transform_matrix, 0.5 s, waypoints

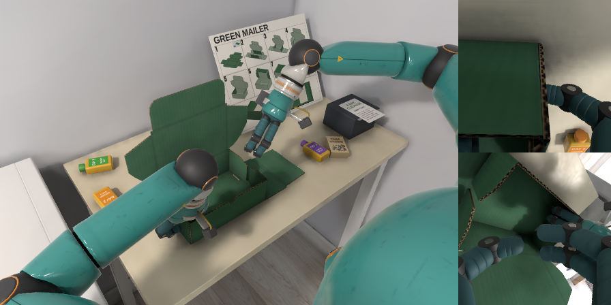R 481 -103 141, 0 60 -80, -68 59 44, 13, tips 0 -19 130, 12 10 131, -12 12 131. L 485 85 15, 30 3 -95, 1 100 3, 4, tips 0 11 128, 12 -11 130, -12 -10 131. Base. Camera 62 297 617, 60 -49 -64, -62 -78 2
right matrix: -0.731 -0.682 0.002 0.481 -0.546 0.587 0.598 -0.103 -0.409 0.436 -0.802 0.141; gripper: 0.013; thumb: 0.000 -0.019 0.130; index: 0.012 0.010 0.131; middle: -0.012 0.012 0.131
left matrix: -0.953 0.006 0.303 0.485 0.015 1.000 0.026 0.085 -0.303 0.029 -0.953 0.015; gripper: 0.004; thumb: 0.000 0.011 0.128; index: 0.012 -0.011 0.130; middle: -0.012 -0.010 0.131
base: 0.000 0.000 0.000

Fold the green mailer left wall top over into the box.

right gripper: 0.000; thumb: 0.000 -0.009 0.130; index: 0.012 0.004 0.131; middle: -0.012 0.004 0.131
left matrix: -0.953 0.006 0.303 0.485 0.015 1.000 0.025 0.085 -0.303 0.028 -0.953 0.015; gripper: 0.000; thumb: 0.000 -0.004 0.120; index: 0.012 0.004 0.120; middle: -0.012 0.009 0.115
